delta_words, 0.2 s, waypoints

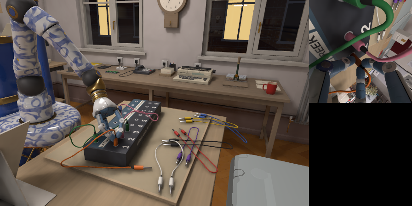R -136 372 630, 42 67 -61, 39 -74 -55, 12, tips 0 -20 146, 9 6 144, -9 5 144. Base. Camera 478, 0 36 93, 100 -1 0

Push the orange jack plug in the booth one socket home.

R left 1 up 3 away 2 tipaway 1 open 23t500499501i515508503m484509503 B500500500
